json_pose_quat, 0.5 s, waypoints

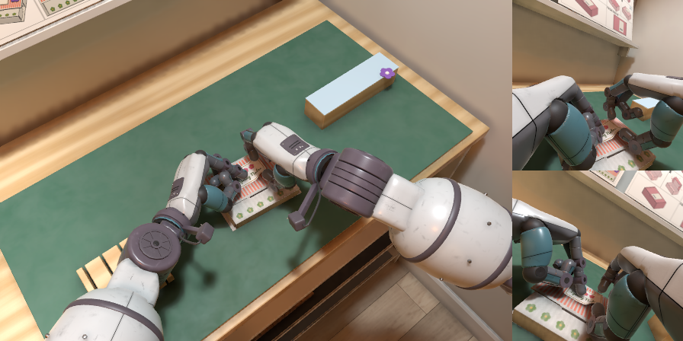R 681 -94 852, 39 6 -92, 92 -3 39, 10, tips 24 37 133, 26 79 135, 9 54 93. L 689 -48 851, -8 -79 -61, -91 31 -28, 0, tips 30 -55 100, 26 -60 154, 9 -54 93. Base. Camera 301 190 1579, 44 -31 -84, -61 -79 -2
{"right": {"position": [0.681, -0.094, 0.852], "rotation": [0.119, 0.697, 0.688, 0.164], "gripper": 0.010, "thumb": [0.024, 0.037, 0.133], "index": [0.026, 0.079, 0.135], "middle": [0.009, 0.054, 0.093]}, "left": {"position": [0.689, -0.048, 0.851], "rotation": [0.268, 0.470, -0.764, 0.350], "gripper": 0.000, "thumb": [0.030, -0.055, 0.100], "index": [0.026, -0.060, 0.154], "middle": [0.009, -0.054, 0.093]}, "base": [0.000, 0.000, 0.000]}

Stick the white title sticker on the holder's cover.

{"right": {"position": [0.673, -0.099, 0.853], "index": [0.026, 0.080, 0.135], "middle": [0.009, 0.054, 0.092]}, "left": {"position": [0.688, -0.048, 0.843], "rotation": [0.269, 0.472, -0.766, 0.345], "index": [0.025, -0.059, 0.154]}}
